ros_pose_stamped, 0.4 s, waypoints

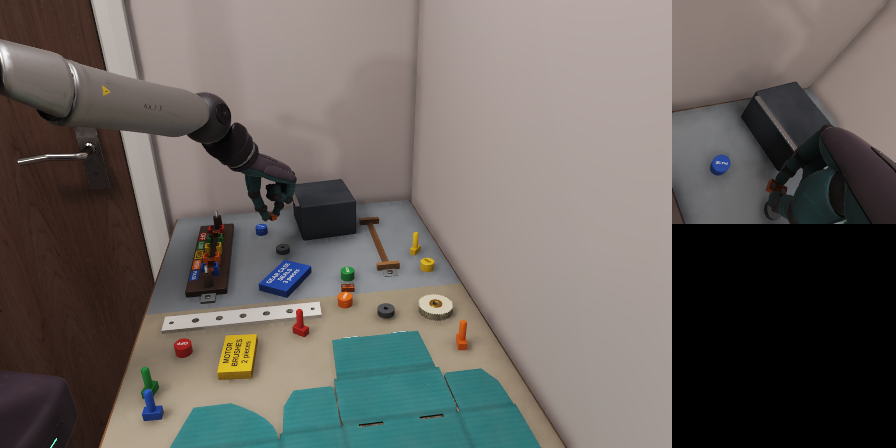R 328 536 77, -4 4 -100, 65 76 0, 1, tips 15 36 124, 16 59 125, 7 45 65, -10 42 57, -22 41 53. Base. Camera 605 -289 483, -16 88 -45, 99 17 -3
pose: {position: {x: 0.3276, y: 0.5361, z: 0.0771}, orientation: {x: -0.347, y: -0.937, z: -0.012, w: 0.028}}
gripper: {position: 0.0006}
thumb: {thumb_x: 0.0147, thumb_y: 0.0364, thumb_z: 0.1245}
index: {index_x: 0.0157, index_y: 0.0592, index_z: 0.1252}
middle: {middle_x: 0.0067, middle_y: 0.0448, middle_z: 0.0649}
ring: {ring_x: -0.0101, ring_y: 0.0421, ring_z: 0.0575}
little: {little_x: -0.0219, little_y: 0.0413, little_z: 0.0527}
base: {forward: 0.0000, left: 0.0000, turn_left: 0.000}

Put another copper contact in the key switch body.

pose: {position: {x: 0.2791, y: 0.5277, z: 0.0746}, orientation: {x: -0.151, y: -0.988, z: -0.006, w: 0.032}}
gripper: {position: 0.0005}
thumb: {thumb_x: 0.0156, thumb_y: 0.0430, thumb_z: 0.1225}
index: {index_x: 0.0166, index_y: 0.0531, index_z: 0.1233}
middle: {middle_x: 0.0067, middle_y: 0.0443, middle_z: 0.0649}
ring: {ring_x: -0.0102, ring_y: 0.0423, ring_z: 0.0572}
little: {little_x: -0.0216, little_y: 0.0411, little_z: 0.0530}
base: {forward: -0.0001, left: 0.0001, turn_left: 0.000}
